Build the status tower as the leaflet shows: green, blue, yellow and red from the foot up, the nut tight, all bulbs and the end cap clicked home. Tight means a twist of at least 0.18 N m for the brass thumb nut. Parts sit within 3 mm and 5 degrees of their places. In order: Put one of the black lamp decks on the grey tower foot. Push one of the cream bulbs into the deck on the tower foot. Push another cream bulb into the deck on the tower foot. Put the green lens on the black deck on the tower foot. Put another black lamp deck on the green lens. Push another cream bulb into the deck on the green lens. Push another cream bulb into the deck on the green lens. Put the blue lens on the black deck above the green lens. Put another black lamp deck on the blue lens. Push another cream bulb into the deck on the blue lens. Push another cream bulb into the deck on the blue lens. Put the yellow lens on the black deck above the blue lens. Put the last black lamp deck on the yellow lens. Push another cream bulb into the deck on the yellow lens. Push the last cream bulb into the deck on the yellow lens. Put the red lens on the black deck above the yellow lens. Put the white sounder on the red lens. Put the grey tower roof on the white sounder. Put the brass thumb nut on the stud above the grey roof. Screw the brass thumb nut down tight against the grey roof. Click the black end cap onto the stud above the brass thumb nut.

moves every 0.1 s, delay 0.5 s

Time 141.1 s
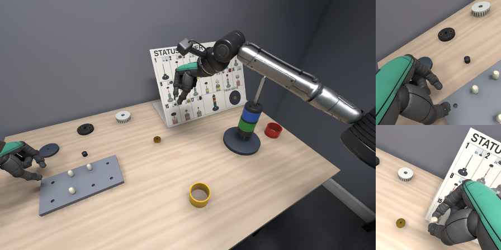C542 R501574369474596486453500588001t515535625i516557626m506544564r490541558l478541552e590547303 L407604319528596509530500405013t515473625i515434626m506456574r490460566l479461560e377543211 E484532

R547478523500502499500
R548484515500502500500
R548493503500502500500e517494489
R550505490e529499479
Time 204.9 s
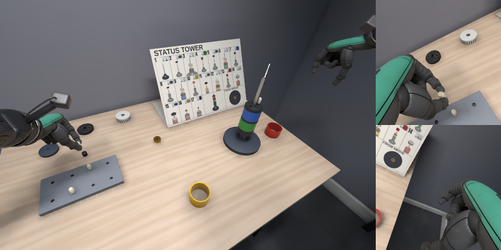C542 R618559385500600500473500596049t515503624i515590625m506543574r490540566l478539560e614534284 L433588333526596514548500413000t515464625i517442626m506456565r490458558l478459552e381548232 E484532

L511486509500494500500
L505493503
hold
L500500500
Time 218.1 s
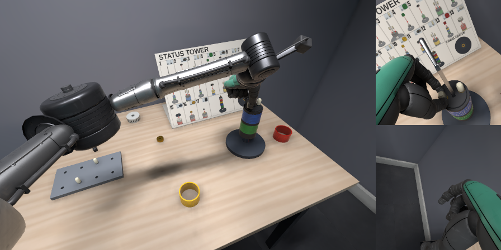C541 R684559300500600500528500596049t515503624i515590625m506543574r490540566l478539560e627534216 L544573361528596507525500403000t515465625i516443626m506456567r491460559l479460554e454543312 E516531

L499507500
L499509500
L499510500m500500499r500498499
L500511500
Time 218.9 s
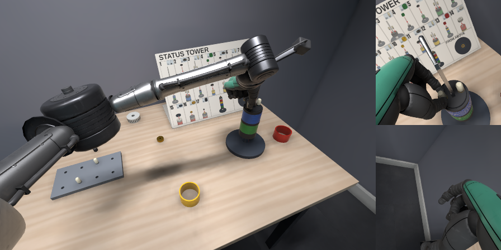C541 R684559300500600500528500596049t515503624i515590625m506543574r490540566l478539560e627534216 L544574362529595508525501403000t515463624i516443626m506455564r490458556l478458551e454544312 E516531

L500506500t503481493i504520492
L500504500t501493498i501507498
L500502500t500501500i499500500
L501500500t499502500i495499500
L500499500t500502500i499499500
L500497500t500502500i499498499
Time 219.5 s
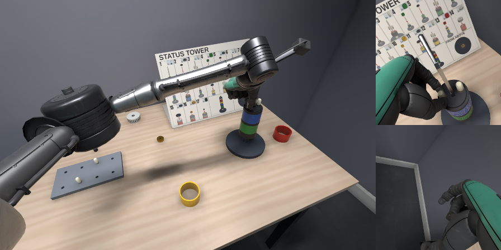C541 R684559300500600500528500596049t515503624i515590625m506543574r490540566l478539560e627534216 L544574362529595508525501403000t515463624i516443626m506455563r490457556l478458551e454544312 E516531

L499496500t500505500i498494499m500500502r500501501l500501501
Lr500501502
Lt500502500i499497500m500501507r500502506l501502505
Lm500501504r500501504l501501503
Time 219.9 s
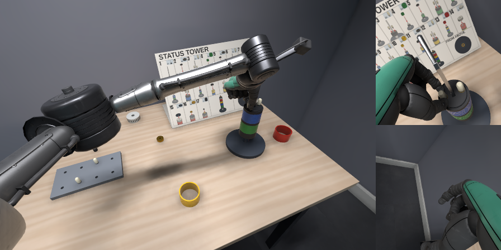C541 R684559300500600500528500596049t515503624i515590625m506543574r490540566l478539560e627534216 L544574361528596507525500403002t515466625i516441627m506455563r490457556l478458551e454544311 E516531

Lm500501507r500503504l501501506
Lm500500505r500501505
R495501500 L500497499m500500505l500501504
R487503501500499501500 L500493499l500500502e500493501
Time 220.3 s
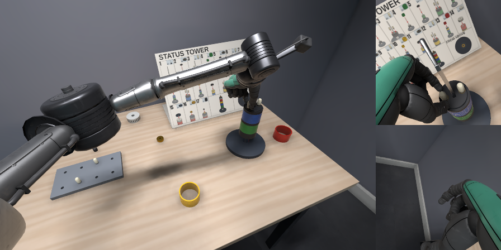C541 R684559300500600500528500596049t515503624i515590625m506543574r490540566l478539560e627534216 L544573362528596507525500403009t514470625i515436626m506455565r490458557l478459552e454543312 E516531

R475506501500498502500 L495486498
R462510502500497503500 L487480498r500500501
R450512503500497503500 L475481497t501504500i500496500
R444513503500496504500 L462487498t501510500i500490500
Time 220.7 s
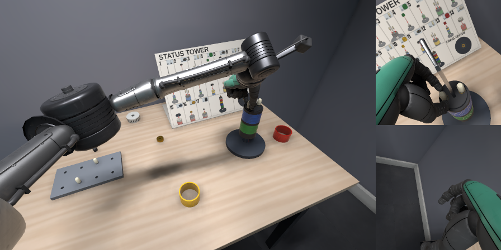C541 R684559300500600500528500596049t515503624i515590625m506543574r490540566l478539560e627534216 L543573362528596507525500403008t514470625i515436626m507457572r490460564l479461558e454543312 E516531

R441514504501496505500 L452498502499501499500t500515500i500485500
R441514504501496505500 L447508507t500518500i500483500e448507493
R441515504500496505500 L445515511499501499500t500518500i500482500e447507489
R442514504500495505500 L445517513500501499500e449507486
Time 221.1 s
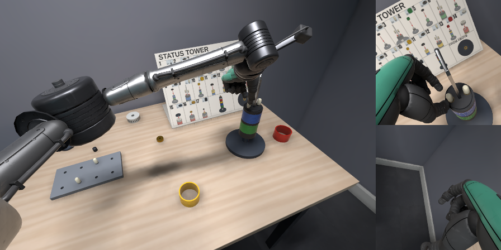C541 R672562301498600500525501597049t515503624i515590625m506543574r490540566l478539560e627535210 L540568361528596508525500403008t514470625i515436626m507457574r490460566l479461559e452541312 E516531

R442515504500495505500 L445518513500501499500e451508483
R442514504500496505500 L445517513500501499500e453506480
R442514504500496504500 L445516513500501498500e456504477
R442514504501496504500 L445517512e458502475
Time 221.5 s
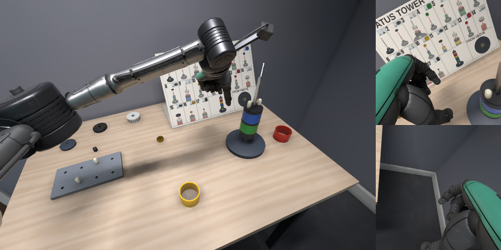C541 R649568303493600500520501598049t515503624i515590625m506543574r490540566l478539560e626534200 L522568362530595507524500403033t515487625i515419626m507457574r490460566l479461559e436542311 E516531

R442514504501496505500 L445517512500501499500e462500474
R443515504500496505500 L445518512500501499500e465498474
R443514505500496504500 L445517513
R442515504500496504500 L444518513500501499500
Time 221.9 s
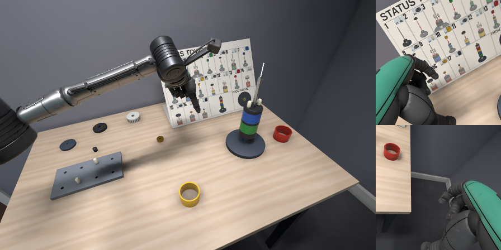C541 R626573304487599500514502599049t515503624i515590625m506543574r490540566l478539560e626533197 L500574368531595507522500403048t515496625i515410626m507457574r490460566l479461559e416545305 E516531

R442513504500496504500 L444516513501501498500
R442514504500495505500 L444516512
R443514504501495504500e499514526 L445516512501501499500
R443514504501496504500e498514528 L445517513500501499500
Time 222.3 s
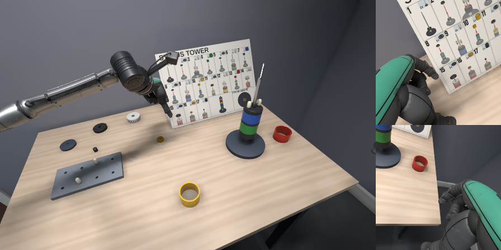C541 R602579306482598499509502600049t515503624i515590625m506543574r490540566l478539560e626534199 L478581373533594507521500402048t515496625i515410626m507457574r490460566l479461559e400545295 E516531

R443513504501496504500e496516531 L445517513
R442514504500496505500e493520534 L444517513500500499500
R442514504500496504500e490522537 L445517512501501498500
R442514504501496504500 L444516512
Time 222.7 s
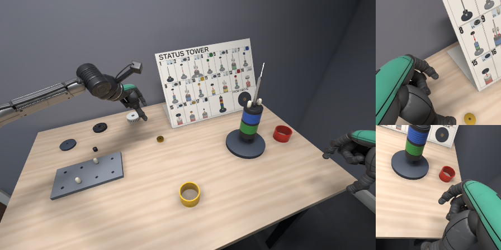C541 R579585308476597498502503600049t515503624i515590625m506543574r490540566l478539560e627539207 L456588378535593507520500402048t515496625i515410626m507457574r490460566l479461559e390544285 E516531

R442514504501496504500 L445518512
R443514504500496504500 L445516513
R443514504500496504500 L446517512500501499500
R443515504501496504500e474523535 L448516512
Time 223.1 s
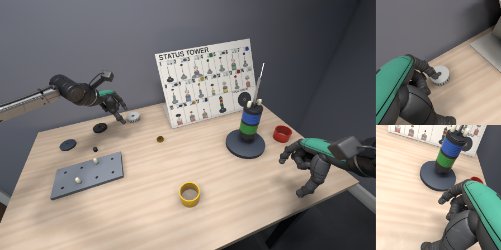C541 R556591310471596497497502600049t515503624i515590625m506543574r490540566l478539560e625546219 L434595383537593506518499402048t515496625i515410626m507457574r490460566l479461559e386542279 E516531

R444514504501496504500e472521533 L456514509
R446512504501497504500e470520530 L468510507501500500500
R455510503500497504500e472517523 L481505503
R467508502501498503500e479512516
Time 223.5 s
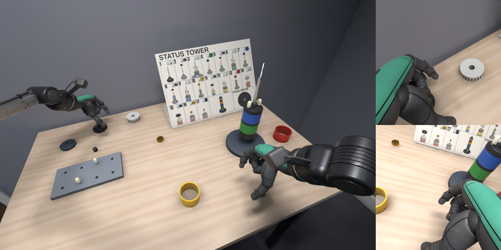C541 R532597312467594495491502600049t515503624i515590625m506543574r490540566l478539560e619556234 L413602388539592506517500401048t515496625i515410626m507457574r490460566l479461559e386543278 E516531

R481505501e488507509 L498500500
R492502500e495504503 L501500500
hold
hold
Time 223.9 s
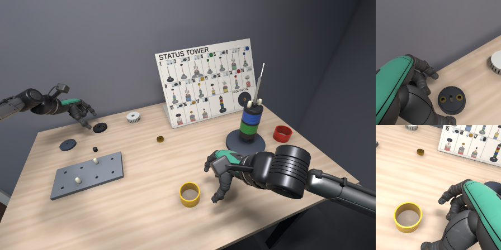C541 R510602314462592494486501599049t515503624i515590625m506543574r490540566l478539560e607565248 L397607392541591506516500401048t515496625i515410626m507457574r490460566l479461559e390548282 E516531

hold
hold
hold
hold
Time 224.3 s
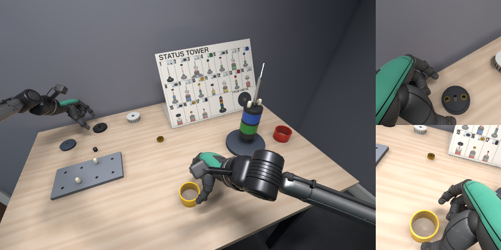C541 R503605314460592494484500599049t515503624i515590625m506543574r490540566l478539560e601569253 L396607392540591507516500401048t515496625i515410626m507457574r490460566l479461559e390549283 E516531

R501499500
L500499501
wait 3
R498505499 L500500499
R496510499
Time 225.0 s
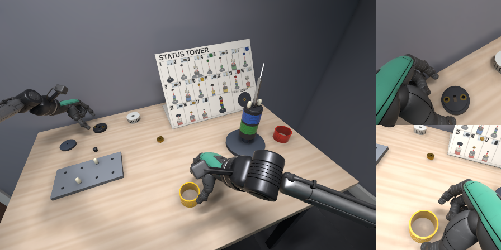C541 R503604314460592494484500599049t515503624i515590625m506543574r490540566l478539560e601569252 L396608392540591507516500401048t515496625i515410626m507457574r490460566l479461559e390548283 E516531

R493518499
R491522499t500504500i500497500
R491521498t500506500i500495500
R493514499i500495500
R497507499t500505500i500495500
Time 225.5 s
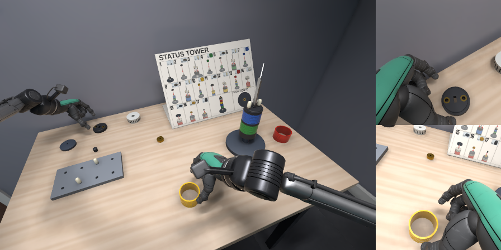C541 R503605314460592494484500599049t515503624i515590625m506543574r490540566l478539560e601569252 L396607393540591507516500401048t515496625i515410626m507457574r490460566l479461559e391549283 E516531

Rt500505500i500495500
R500500500i500495500
R500500500t500504500i500495500
Rt500499500i500499500
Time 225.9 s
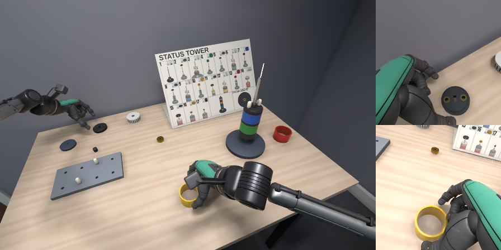C541 R500613314460592494484500599045t515506624i515588625m506543574r490540566l478539560e598573252 L396608392540591507516500401048t515496625i515410626m507457574r490460566l479461559e390548283 E516531

Rt501504500i501495500m500500499r500500499l501500499
Rt501507500i501493500m500500497r500500497l501500497
hold
Rt500508499i500493499m500500497r500500497
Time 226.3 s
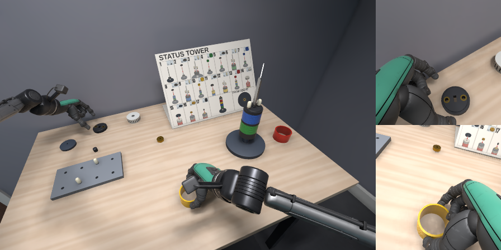C541 R499615314460592494484500599036t515512624i515582625m506543574r490540566l478539560e598574252 L396607392540591507516500401048t515496625i515410626m507457574r490460566l479461559e390548283 E516531

Rm500500497r500500497l500500498
Rm500500497l500500498
R500497500m500500497r500500497l500501498
R500491500
R502482499i501492500m500500497r499501498l500501498
R505472499
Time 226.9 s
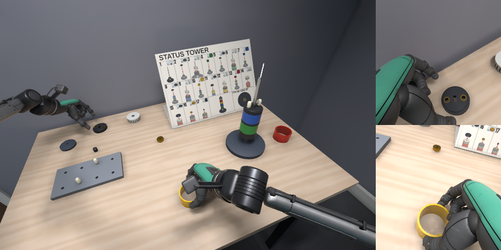C541 R499615314460592494484500599035t515512624i515580625m506544571r491540562l479539557e598574252 L396608392540591507516500401048t515496625i515410626m507457574r490460566l479461559e390548283 E516531

R512464497e513481503
R521459496m500501498r500501499l500501499
R530458495
R535457497499499500500
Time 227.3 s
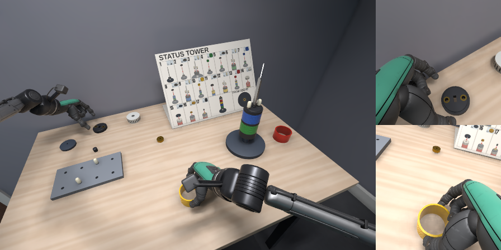C541 R499613314460592494484500599035t515513624i515580625m506544568r491540559l479540554e598574252 L396608392540591507516500401048t515496625i515410626m507457574r490460566l479461559e390549283 E516531

R537458503
R537459512
R536461520
R536462526
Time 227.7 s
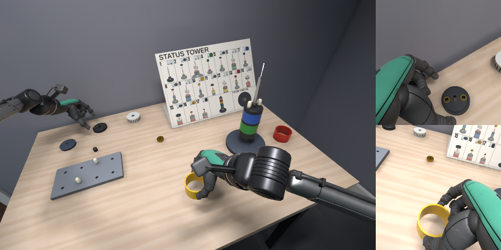C541 R505598313460592495485499599035t515512624i515580626m506544565r490541558l478541553e603567252 L396607392540591507516500401048t515496625i515410626m507457574r490460566l479461559e390548283 E516531

R535462529
R535462530
R535462529e502480505
R535462529
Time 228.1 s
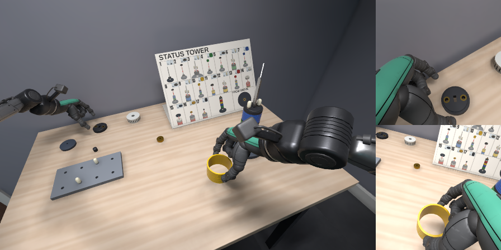C541 R519582315460591494484500599035t515512624i515580626m506545564r490541558l478541552e611558247 L396607392540591507516500401048t515496625i515410626m507457574r490460566l479461559e390548283 E516531

R535461529
R534462529
R534462529501501499500
R535462529
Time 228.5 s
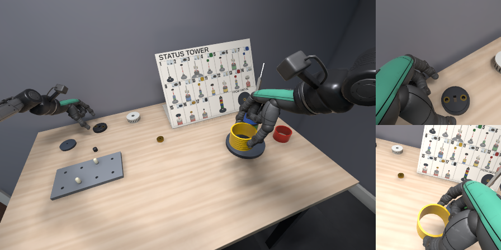C541 R533566326460591493484500599035t515512624i515580626m506545564r490541558l478541552e614550247 L396607392540591507516500401048t515496625i515410626m507457574r490460566l479461559e390548283 E516531

R533464530
R529468533500500500500
R521476538
R512485544
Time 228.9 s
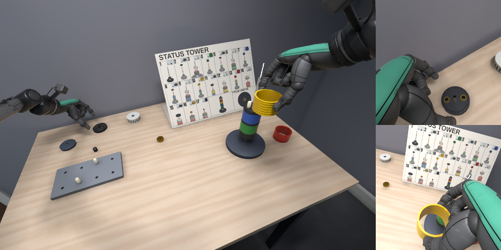C541 R547551338460591493484500599035t515512624i515580626m506545564r490541558l478541552e613543251 L396607392540591507516500401048t515496625i515410626m507457574r490460566l479461559e390548283 E516531

R505494541
R501499532
R500501520
hold
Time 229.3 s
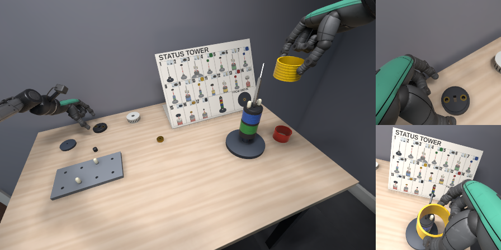C541 R560537350460591493484500599035t515512624i515580626m506545564r490541558l478541552e608536258 L396607392540591507516500401048t515496625i515410626m507457574r490460566l479461559e390548283 E516531

R500500502
hold
hold
R495500499 L502503500
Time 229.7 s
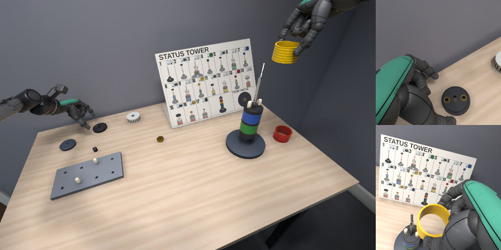C541 R562535364460591493483501599035t515512624i515580626m506545564r490541558l478541552e596529269 L396608392540591507516500401048t515496625i515410626m507457574r490460566l479461559e390548283 E516531

R488500498 L504506501
R479501496e501501500 L506511501
R474505495e502503499 L508515501
R476516495 L509518501
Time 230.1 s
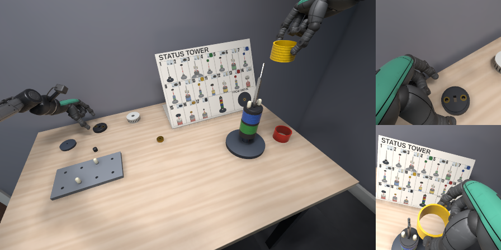C541 R562535366460591494484500599035t515512624i515580626m506545564r490541558l478541552e594528270 L396607392540591507516500401048t515496625i515410626m507457574r490460566l479461559e390548283 E516531

R483528497 L509519501t500499500
R491541498 L507515501t500497500i500502500
R497548499 L504509501
R500551499 L502504500t500497500
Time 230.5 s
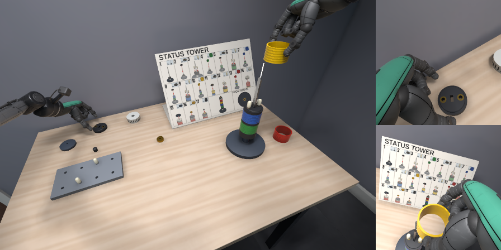C541 R556535365460591494484500599035t515512624i515580626m506545564r490541558l478541552e594529270 L398611393540591507516500401048t515496625i515410626m507457574r490460566l479461559e391549284 E516531

R500547500 Lt500497500i500502500
R500540500e505518494 Li500502500
R500532500e504513495 Lt500497500i500502500
R500522500e502508496 Lt500497500i500503500
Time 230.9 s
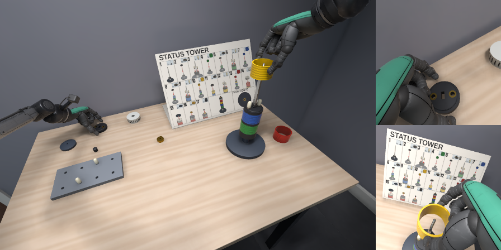C541 R551548364460592494484500599035t515512624i515580626m506545564r490541558l478541552e596535269 L401617393540591507516500401046t515495625i515411626m507457574r490460566l479461559e393552285 E516531

R500513500
R500507501 Lt499496500i500502500
R500505501 Li500503500
R501503501 Lt499496500
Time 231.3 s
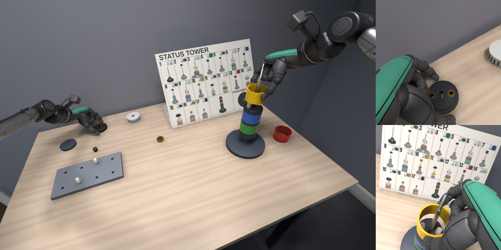C541 R550566364460592494484500599035t515512624i515580626m506545564r490541558l478541552e598545266 L401618393540591506516500401043t516493625i515413626m507457574r490460566l479461559e393553285 E516531

R501502499 Li500503500
R501501498 Li500504500
R499501498
R498501499 Lt500496500i500504500
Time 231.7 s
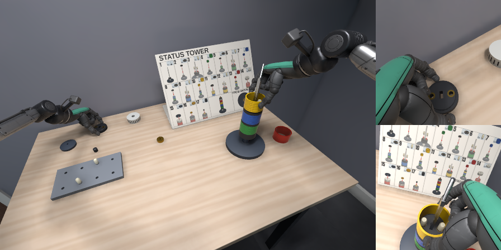C541 R551572365460591494484500599035t515512624i515580626m506545564r490541558l478541552e599548265 L401618394540591506516500401041t516492625i515416626m507457574r490460566l479461559e394553286 E516531

R497501501 Li500505500
R498501502 Li500505500
R500501503t500506500i500494499r500501500 Lt499498500i500503499
R501501501t500502500i500498500 Lt499493500i500507499m500500498r500499498l500500498
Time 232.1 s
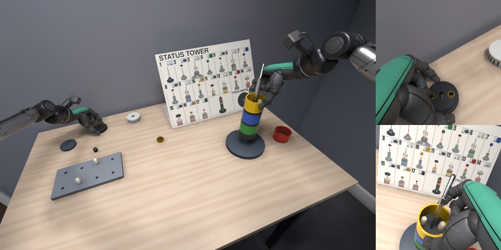C541 R551572364460591494484500599035t515512624i515580626m506545564r490541558l478541552e599548265 L401618393540591506516500401037t516491625i515419626m507457574r490460566l479461559e394553286 E516531

Rt500499500i500501500r500499500 Lm500500497r500500497
R501501499i500502500r500499500 Lt499492499i500507499m500500497l501500497
Rt500498500i500502500 Li501507499m500500497r500500497
R500500500t500498500i500503500 Lt499491499m500500497r500500497l501499498
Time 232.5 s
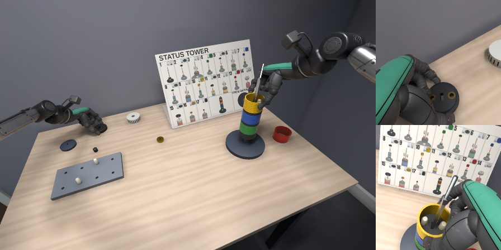C541 R550572364460591494484500599035t515512624i515580626m506545564r490541558l478541552e599548265 L401618394540591507516500401036t516490625i515422626m507457574r490460566l479461559e394553286 E516531

Rt500495500i500506500m500500502r500500501l500500501 Lm500500497r500500497l500500498
Rt500493500i500508500m500499505r500500503l500500503
Rm500499507r500499504l501498505 Lm500500497r500499497l500500498
Rm500499507
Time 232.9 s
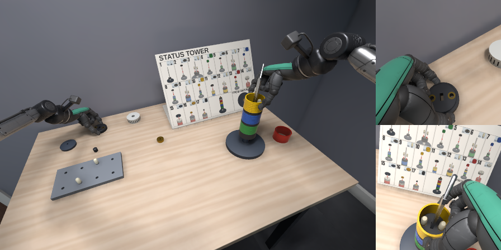C541 R551573364460592494484500599038t515511624i515582625m506545564r490541558l478541552e599548265 L401618393540591506516500401035t516490625i515423625m507457571r490460563l479461557e394553286 E516531

R500499500m500500505r500500502l500500502 L500497500
Rr500500502l500500502 L500491500m500499498r499499499l500499499
R504497500r500500502 L502482500
R510496501m500500501r500500502 L507472498
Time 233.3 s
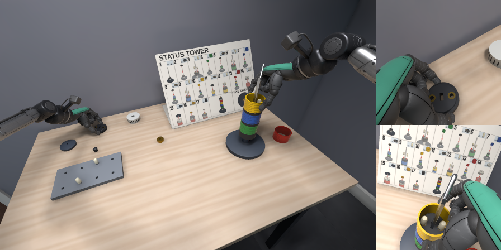C541 R551573364460592494484500599046t515505624i515589626m506544567r490541560l478541554e599548265 L401618393540591506516500401035t516490624i515423625m507457568r490460560l479460555e394553285 E516531

R522493502r500500502l500500501 L517467495500499500500
R533490501500501499500t500502500r500500502 L529467492500498500500
R543488497500504496500t500508500i500495500 L541471489500497499500
R548488491500507493500t500513500i500489500 L548472488500497499500
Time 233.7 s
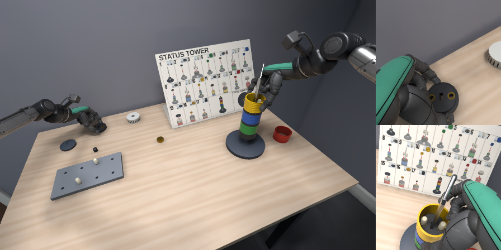C541 R551573364460592494484500599049t515503624i515590626m506544573r490540563l478540558e599548265 L401616393540591507516500401035t515490624i515423625m507456565r490459558l478459553e393552285 E516531

R552488486500509491500t500513500i500489500l501499500 L552473486500497499500
R553487482499511490500t500512500i500489500e524487477 L553473486500497499500e497490498
R553488480499512489500t500509500i500488500 L553474486500496499500t502492500r500499499
R553488479499512488500t500508500i500488500 L552474487499496499500
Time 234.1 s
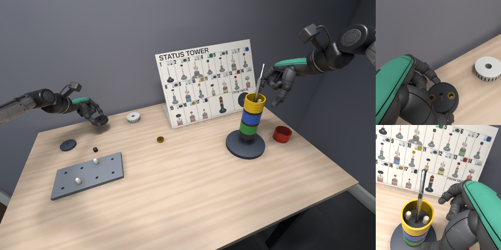C541 R560570365461592494485500599048t515504624i515590626m506543574r490540565l478540559e600547264 L409604391540592508518500402035t514489624i515423625m507455564r490458558l478459553e388547281 E516531

R553489479499511488500t500507500i500494500 L552474486499496499500
R553488479499511488500t500502500i500496499 L552473487500497500500
R552489480499511488500t500502500i500498500 L553474486500497500500
R549490481499511489500i500496500 L553473486500496500500
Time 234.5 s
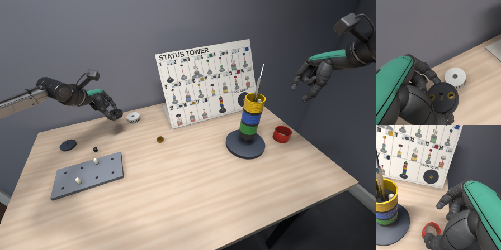C541 R581565359472596498499502600027t515519624i515577626m506543574r490540566l479539559e608543257 L429593386539591510523501403035t514489624i515423625m507455564r490458558l478459553e385542278 E516531

R541491485499509491500t501505499i501493499m500500497r500500498l500501498e509491485 L552474486499496500500e518500522
R529493489499507493500t500501500i500498500m499500500r499500500l500501500 L552474487499496500500e521499525
R517496494t500501500i499502500m500500501r500500501l500500501 L552474487499497500500e526499527
R507499497 L553474486500497500500e529500527
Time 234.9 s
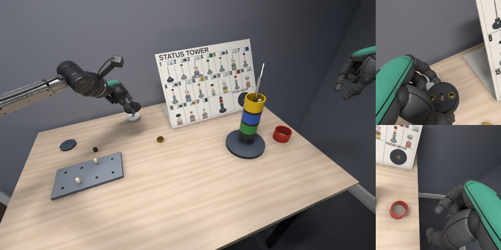C541 R603560351488599500515501599015t515525624i515568625m506543574r490540566l479539559e616539248 L450583380539591512529501404035t516489624i515423625m507455564r490458557l478459553e387541280 E516531

L552473486500496499500e532497527
L552474486500496500500
L552474486500496500500
L552474486500496500500
